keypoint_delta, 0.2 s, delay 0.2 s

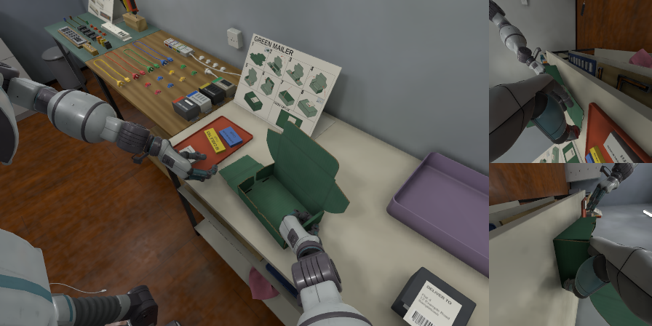R 139 747 395, 56 61 56, -70 -2 72, 3, tips 22 45 153, 30 70 153, 7 67 156. L -187 720 629, 68 54 50, -53 -12 84, 47, tips 21 -24 153, 30 -91 154, 6 -92 154. Base. Camera 778, -6 75 65, 100 7 0

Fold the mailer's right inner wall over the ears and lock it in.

R500500499496499505503499498t503532486i499484493m500484491 L495507504498496506503498499t500501500i500500500m500500500 B500500500
